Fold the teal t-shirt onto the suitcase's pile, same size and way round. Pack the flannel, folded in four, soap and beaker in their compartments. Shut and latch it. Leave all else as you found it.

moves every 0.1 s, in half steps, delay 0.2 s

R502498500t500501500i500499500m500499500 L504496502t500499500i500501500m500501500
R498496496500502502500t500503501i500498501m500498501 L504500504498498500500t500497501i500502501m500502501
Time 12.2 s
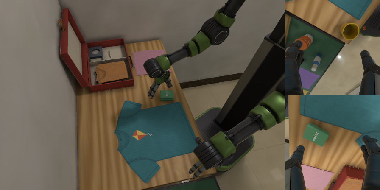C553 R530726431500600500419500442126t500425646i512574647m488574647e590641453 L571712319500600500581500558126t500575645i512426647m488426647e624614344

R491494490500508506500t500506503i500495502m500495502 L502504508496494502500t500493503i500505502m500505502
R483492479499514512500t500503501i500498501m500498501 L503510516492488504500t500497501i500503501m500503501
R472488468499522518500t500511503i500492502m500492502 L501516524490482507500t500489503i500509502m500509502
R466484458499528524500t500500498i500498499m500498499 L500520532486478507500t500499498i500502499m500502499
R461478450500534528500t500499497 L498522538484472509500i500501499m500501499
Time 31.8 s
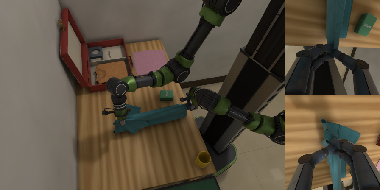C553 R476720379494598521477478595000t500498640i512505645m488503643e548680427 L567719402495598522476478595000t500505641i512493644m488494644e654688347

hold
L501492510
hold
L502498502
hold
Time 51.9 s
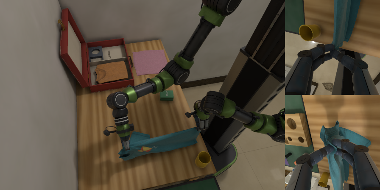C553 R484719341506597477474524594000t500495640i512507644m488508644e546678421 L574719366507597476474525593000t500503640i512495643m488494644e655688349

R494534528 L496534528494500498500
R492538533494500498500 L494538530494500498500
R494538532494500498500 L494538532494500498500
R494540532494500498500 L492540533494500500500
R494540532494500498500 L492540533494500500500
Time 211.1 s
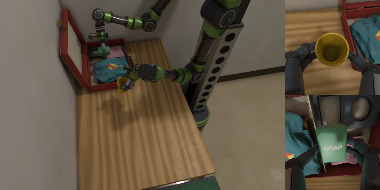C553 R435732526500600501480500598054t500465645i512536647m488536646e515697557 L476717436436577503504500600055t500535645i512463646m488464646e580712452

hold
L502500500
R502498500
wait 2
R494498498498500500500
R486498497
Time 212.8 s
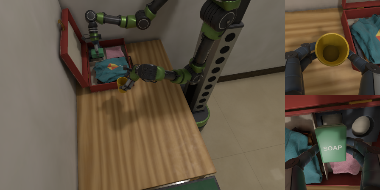C553 R422735524501600495480505598054t500464645i512535646m488535646e503691556 L476717436436577503504500600055t500535645i512463646m488464646e579714452

R486530497
R492526498
R496516498498500500500
R500508500
hold
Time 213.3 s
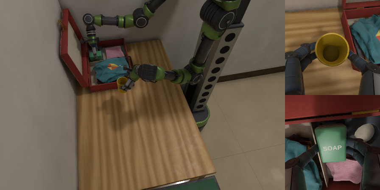C553 R419741523502600493480507598054t500464645i512535646m488535646e501688556 L476717436436577503504500600055t500535645i512463646m488464646e579714452

hold
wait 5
R502500502
R500504502
R500508502
R500510502
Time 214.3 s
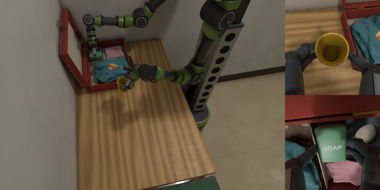C553 R419742523502600493480507598054t500464645i512535646m488535646e501688556 L476717436436577503504500600055t500535645i512463646m488464646e579714452

R502512502
R502512502
R502514502
R502514500
R502512500
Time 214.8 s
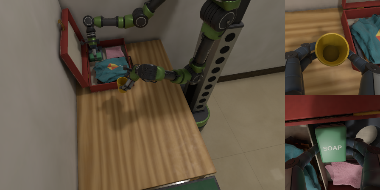C553 R419745524502600493480507598054t500464645i512535646m488535646e500688556 L476717436436577503504500600055t500535645i512463646m488464646e579714452

R502510500
R502508500
R502506500
hold
hold
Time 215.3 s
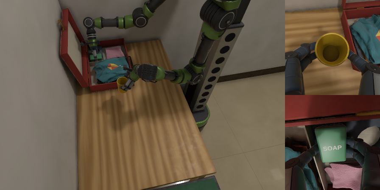C553 R419747523502600493480507598054t500464645i512535646m488535646e500688556 L476717436436577503504500600055t500535645i512463646m488464646e579714452

hold
R502502500
R502504500t500512498i500491499m500491499
Rt500504500i500497500m500497500
Rt500499500i500501500m500501500
R502502502t500498500i500502500m500502500
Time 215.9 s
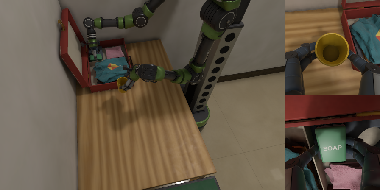C553 R419748524502600492480508598054t500464645i512536646m488536646e500687556 L476717436436577503504500600055t500535645i512463646m488464646e579714452

R502500502t500499500i500500499m500500499
R502492502t500498500i500501500m500501500
R504480502t500495500i500504500m500503500
R504464502t500495500
R506450502500500502500t500494500m500503500
R510440501498500508500i500501500m500501500
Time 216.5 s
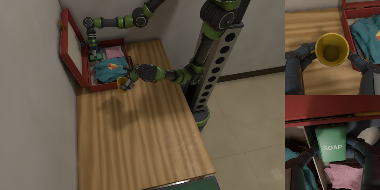C553 R419746524502600493480508598061t500461645i512540646m488539646e500688556 L476717436436577503504500600055t500535645i512463646m488464646e579714452

R514436503497500514500t500498500
R512450503
R508468504498500508500t500501500
Rm500501501
Ri500501501
